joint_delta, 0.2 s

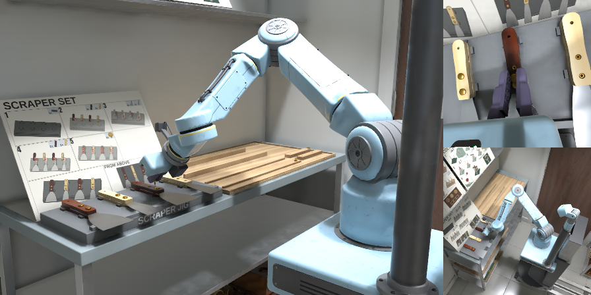R joints 26 56 65 128 -146 74 -82, 565 144 72, 71 1 -71, 1 -100 -1, 10. Torso joints 522. Base. Camera -248 843 363, 64 -74 -20, -76 -65 0

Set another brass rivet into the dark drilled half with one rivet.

R499503497492500495497490 B500500500
